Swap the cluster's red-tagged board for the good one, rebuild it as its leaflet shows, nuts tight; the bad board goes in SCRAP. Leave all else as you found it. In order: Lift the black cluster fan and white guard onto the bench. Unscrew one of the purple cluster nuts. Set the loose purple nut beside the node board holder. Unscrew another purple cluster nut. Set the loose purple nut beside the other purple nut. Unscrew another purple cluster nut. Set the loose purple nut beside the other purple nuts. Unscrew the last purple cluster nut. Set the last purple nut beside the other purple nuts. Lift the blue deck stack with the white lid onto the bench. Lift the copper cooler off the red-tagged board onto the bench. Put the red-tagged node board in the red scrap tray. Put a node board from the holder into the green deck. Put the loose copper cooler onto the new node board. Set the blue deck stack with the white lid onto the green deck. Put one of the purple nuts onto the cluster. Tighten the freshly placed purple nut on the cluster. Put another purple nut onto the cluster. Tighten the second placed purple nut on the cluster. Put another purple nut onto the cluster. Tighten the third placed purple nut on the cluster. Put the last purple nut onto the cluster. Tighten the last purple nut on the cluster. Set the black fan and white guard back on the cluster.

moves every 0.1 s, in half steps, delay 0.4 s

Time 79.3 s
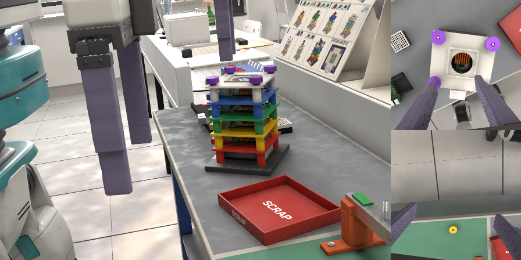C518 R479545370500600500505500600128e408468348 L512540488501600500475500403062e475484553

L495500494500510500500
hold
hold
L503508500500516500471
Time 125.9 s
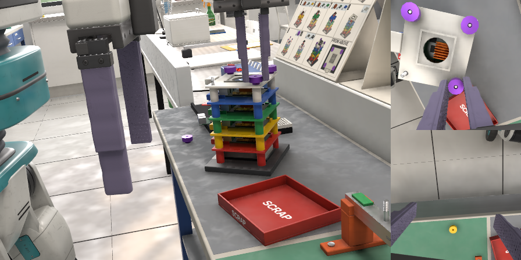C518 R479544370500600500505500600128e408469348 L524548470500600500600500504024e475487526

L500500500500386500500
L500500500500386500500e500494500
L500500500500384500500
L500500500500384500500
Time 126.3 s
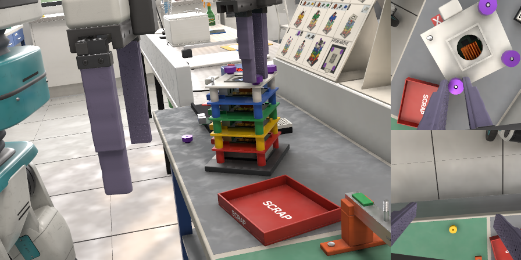C518 R479544370500600500505500600128e408469348 L524548470500600500561500579024e475487526

L500500500500384500500
L500500500500384500500
L500500500500384500500e500494500
L500500500500384500500
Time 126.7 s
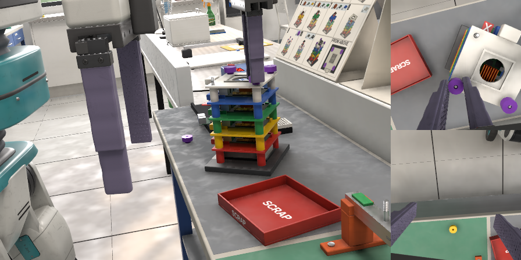C518 R479544370500600500505500600128e408468348 L524548470500600500479500598024e475486526

L500500500500384500500
L500498500500384500500
L500498500500392500500
L500498500500432500500
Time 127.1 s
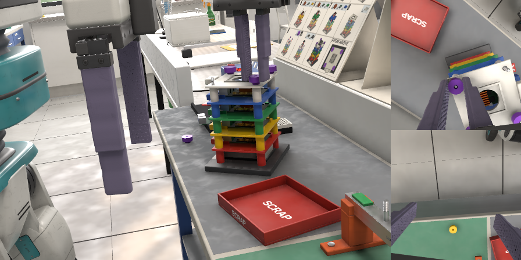C518 R479544370500600500505500600128e408469348 L524548470500600500412500547024e475486526

hold
hold
hold
L500500500500502500509
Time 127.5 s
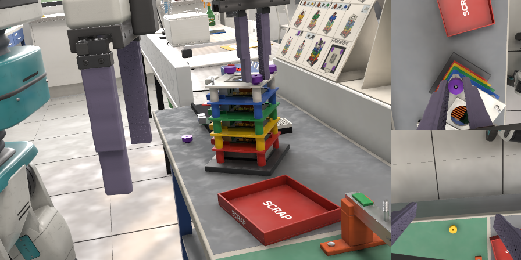C518 R480544370500600500505500600128e408469348 L524548470500600500407500464024e475487526

L500500500500512500500
L500500500500552500500e500496500
L500500500500592500500
L500500500500610500500
L500500500500616500500
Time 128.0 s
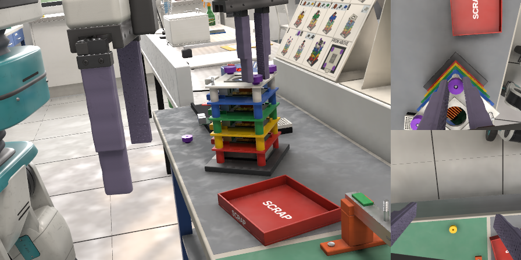C518 R480544370500600500505500600128e408469348 L524548470500600500411500455024e475487526

L500500500500616500500e498492501
L500500500500616500500
L500498500500616500500
L500500500500614500500
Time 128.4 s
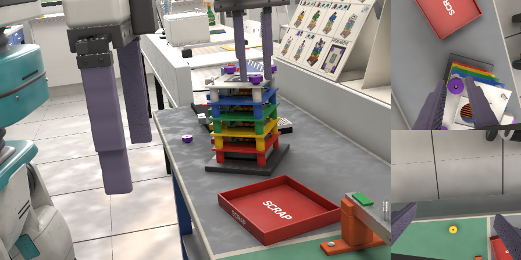C518 R479544370500600500505500600128e408468348 L524548470500600500401500511033e475487526

L500502500500614500500
L498502501500616500500
L500500500500616500500e500496497
L500500500502614499500
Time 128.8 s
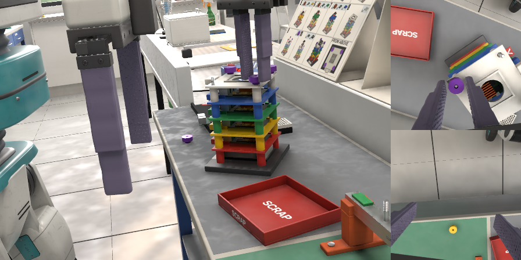C518 R479544370500600500505500600128e408468348 L524548470500600500445500584033e475486526

L500500500500614500500
L500500500500616500500
L500500500500616500500e500496497
L500500500500616500500
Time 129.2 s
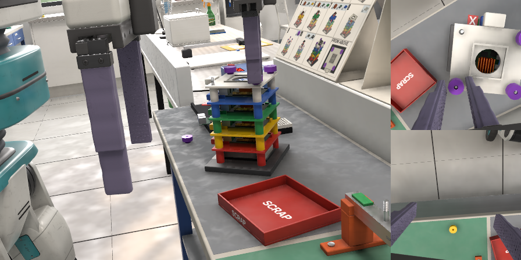C518 R480544370500600500505500600128e408468348 L524548470500600500528500596033e475487526

L500500500500614500500
L500500500500614500500
L500500500500616500500e498494504
L500500500499616498500
